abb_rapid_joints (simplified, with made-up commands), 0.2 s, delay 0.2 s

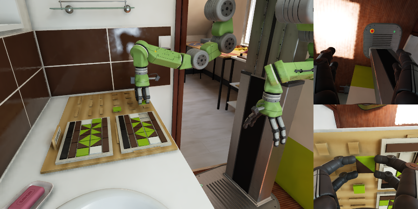R joints 2 -16 69 54 131 135 47, 500 -209 56, 3 2 -100, 17 98 3, 34, tips 18 -26 130, 18 24 130, -18 24 130, -18 -25 131. L joints 2 -62 8 148 142 116 -131, 125 199 6, 0 0 -100, 0 -100 0, 126, tips 18 74 147, 18 -74 147, -18 -74 147, -18 74 147. Torso joints 728. Base. Camera 804 660 456, -37 -83 -41, -91 41 -2
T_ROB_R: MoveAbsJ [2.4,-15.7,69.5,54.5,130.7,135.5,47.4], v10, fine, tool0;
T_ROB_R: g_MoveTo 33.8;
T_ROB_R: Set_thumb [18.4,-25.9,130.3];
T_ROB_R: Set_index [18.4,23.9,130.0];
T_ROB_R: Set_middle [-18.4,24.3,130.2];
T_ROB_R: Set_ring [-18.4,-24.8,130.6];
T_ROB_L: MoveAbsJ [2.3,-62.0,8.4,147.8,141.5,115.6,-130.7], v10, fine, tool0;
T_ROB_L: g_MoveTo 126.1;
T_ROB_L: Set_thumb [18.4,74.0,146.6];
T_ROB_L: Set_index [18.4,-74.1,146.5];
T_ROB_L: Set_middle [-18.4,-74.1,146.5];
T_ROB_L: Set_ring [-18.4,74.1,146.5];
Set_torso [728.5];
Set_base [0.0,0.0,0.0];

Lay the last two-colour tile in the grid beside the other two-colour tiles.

T_ROB_R: MoveAbsJ [-9.8,-6.5,59.9,54.3,133.9,131.6,62.4], v300, fine, tool0;
T_ROB_R: g_MoveTo 19.0;
T_ROB_R: Set_thumb [18.4,-22.8,129.0];
T_ROB_R: Set_index [18.4,17.2,127.7];
T_ROB_R: Set_middle [-18.4,17.8,127.9];
T_ROB_R: Set_ring [-18.4,-17.5,128.2];
T_ROB_L: MoveAbsJ [2.2,-62.0,8.4,147.8,141.6,115.6,-130.6], v10, fine, tool0;
Set_base [0.1,-0.1,0.0];
